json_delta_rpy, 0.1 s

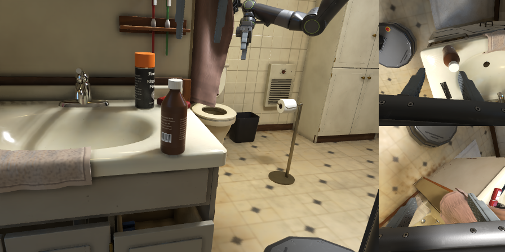R 531 -291 1011, -13 47 -87, -23 84 49, 92. L 357 465 1104, 7 -4 -100, 87 49 4, 59. Camera 94 959 1124, 45 -82 -34, -87 -50 6

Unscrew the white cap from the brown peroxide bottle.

{"right": {"position": {"x": -12.8, "y": 21.4, "z": -13.1}, "rotation": {"roll": 4.9, "pitch": 0.3, "yaw": 0.6}}, "left": {"position": {"x": 6.3, "y": -0.7, "z": -3.5}, "rotation": {"roll": 1.0, "pitch": -0.4, "yaw": -9.8}}}
